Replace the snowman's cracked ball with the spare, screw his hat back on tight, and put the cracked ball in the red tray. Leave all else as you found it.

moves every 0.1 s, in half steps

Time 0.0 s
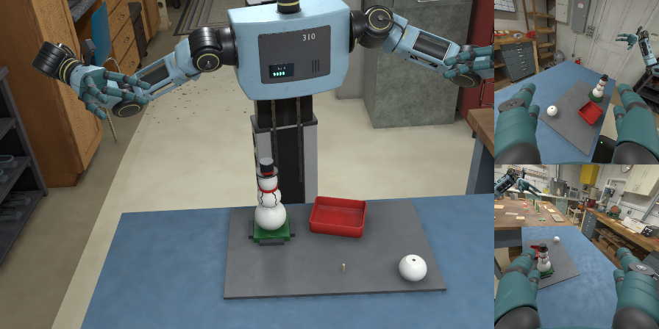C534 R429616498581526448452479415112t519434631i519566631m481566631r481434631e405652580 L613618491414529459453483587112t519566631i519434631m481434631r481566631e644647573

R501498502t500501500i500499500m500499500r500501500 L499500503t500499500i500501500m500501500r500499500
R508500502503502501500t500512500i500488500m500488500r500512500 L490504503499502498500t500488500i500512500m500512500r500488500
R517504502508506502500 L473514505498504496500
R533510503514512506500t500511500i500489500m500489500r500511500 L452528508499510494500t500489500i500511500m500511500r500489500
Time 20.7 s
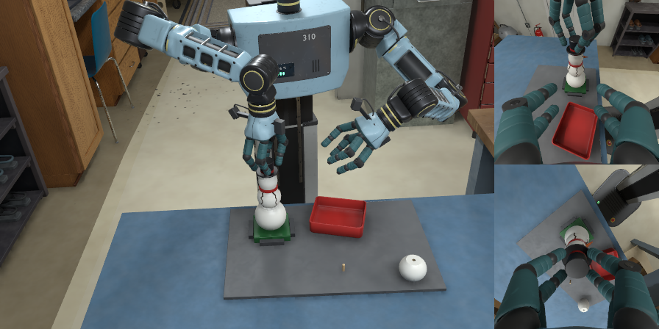C534 R503661495500600500567500574029t519478631i519523631m481522631r481478631e438586530 L542662498418557496495500600055t519536631i519465631m481465631r481535631e624663559

R499500503500634500500e503504496
R499500503500634500500e502500499
R499500503500626500500
R499498503500590500500
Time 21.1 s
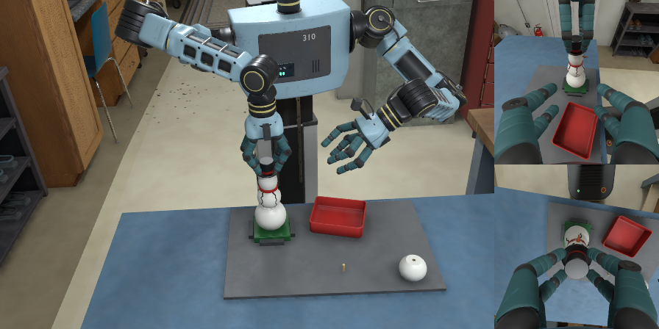C534 R503662495500600500600500504029t519478631i519523631m481522631r481478631e438585530 L542662498418557496495500600055t519536631i519465631m481465631r481535631e624663559

R499498503500546500500
hold
hold
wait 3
R499500503
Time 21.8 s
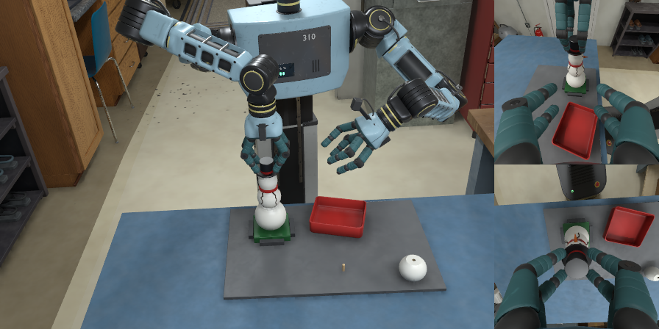C534 R503661495500600500600500492029t519478631i519523631m481522631r481478631e439584531 L542662498418557496495500600055t519536631i519465631m481465631r481535631e624663559

R499502503
hold
hold
hold
Rt500505500i500494500m500494500r500505500
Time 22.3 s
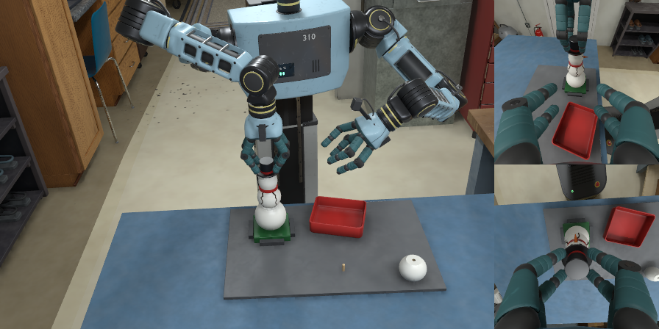C534 R503662495500600500600500493028t519478631i519523631m481522631r481478631e439584531 L542662498418557496495500600055t519536631i519465631m481465631r481535631e624663559

Rt500510500i500490500m500490500
Rt500505500i500490500m500495500r500505500
Rt500504500i500495500m500495500r500505500
Rt500503500i500497500m500497500r500505500
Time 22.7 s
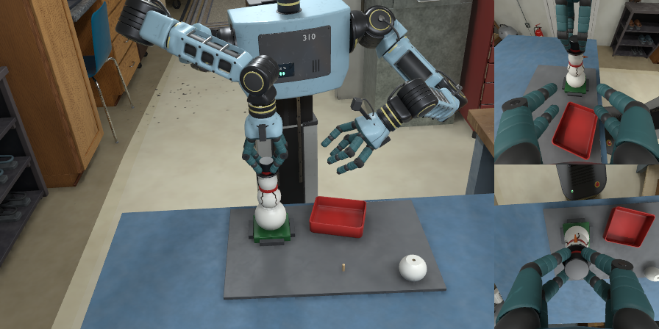C534 R503662495500600500600500493013t519485631i519514631m481515631r481484631e439584531 L542662498418557496495500600055t519536631i519465631m481465631r481535631e624663559

Rt500501500m500499500r500502500
Rt500507497i500487495m500488495r500512495
Rt500513494i500478489m500479490r500520490
R500500500500492500500t500513494i500478489m500479490r500520490
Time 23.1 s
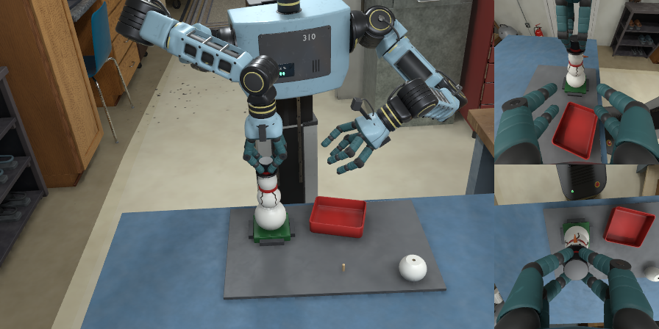C534 R503662495500600500600500493005t519489630i519510630m481510629r481488630e439584531 L542662498418557496495500600055t519536631i519465631m481465631r481535631e624663559

R501498502500456500500t500510495i500483491m500485492r500516492e493514492
R499498503500412500500t499508496i500484492m500487493r500515493
R499498503500380500500i500485493m500488494r500514493
R499498503500368500500t499509496i500483491m500485493r500517492e487528489
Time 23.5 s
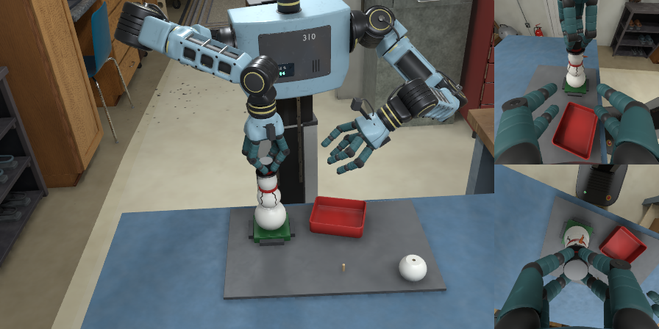C534 R503662495500600500590500543005t519489629i519510630m481510629r481488630e438587530 L542662498418557496495500600055t519536631i519465631m481465631r481535631e624663559

R499498503500366500500t499512495i500479489m500482491r500520490
R499496503500366500500t499514493i500476486m500478488r500523487
R499496503500366500500e491524491
R499496503500366500500t499513494m500479489r500522488
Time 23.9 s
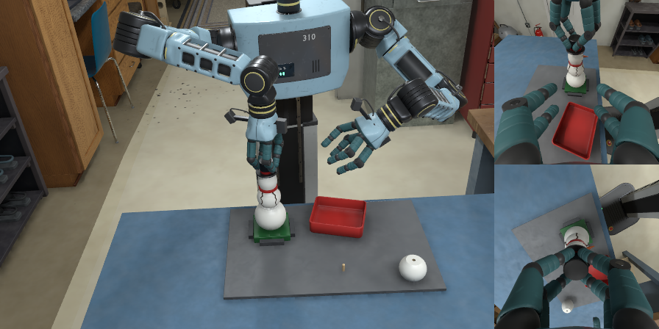C534 R503662495500600500530500595004t519490629i519510630m481509629r481489629e436591528 L542662498418557496495500600055t519536631i519465631m481465631r481535631e624663559

R501498502500366500500i500477487m500480489
R501498502500366500500e495520491
R499498503500364500500e498508496
R499496503500364500500
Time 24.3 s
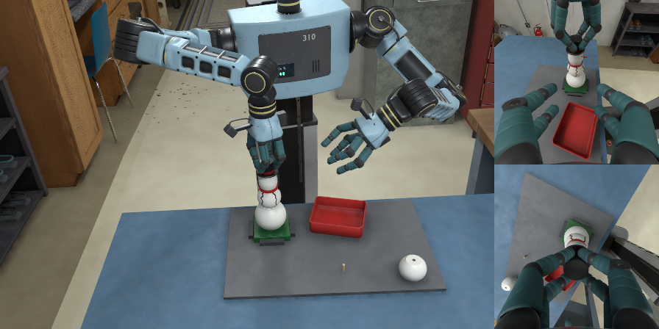C534 R503662495500600500451500587004t519490629i519510630m481509629r481489629e435594527 L542662498418557496495500600055t519536631i519465631m481465631r481535631e624663559

R499496503499366498500
R501496502500366500500t499512495i500478488m500481490r500521489e502498499
R499496503500366500500
R499496503498366501500
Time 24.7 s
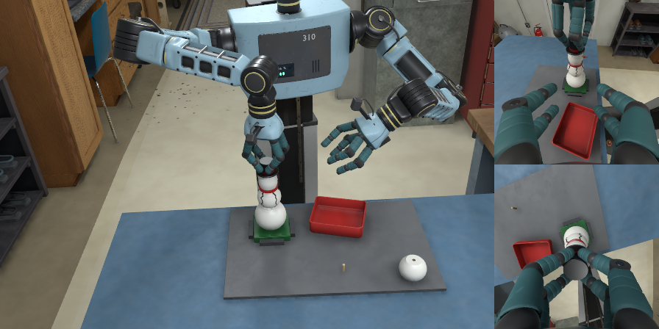C534 R503662495500600500403500524004t519490629i519510630m481509629r481489629e435594527 L542662498418557496495500600055t519536631i519465631m481465631r481535631e624663559

R500496504499366498500e501498502
R499496503499366498500t499511495i500479489m500482491r500519490
R499496503500364500500
R501498502500364500500i501480489m501483491r501518491e504498498
